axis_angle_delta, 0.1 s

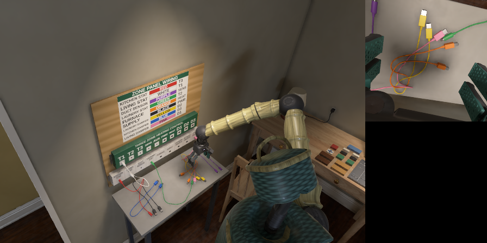R 712 -57 167, 0 1 -100, -28 96 1, 112. Camera -235 454 1332, 72 -29 -63, -34 -94 5

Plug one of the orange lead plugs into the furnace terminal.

position: 1.5 -3.5 -1.4; rotation: -0.05 -0.01 1.00 3.2
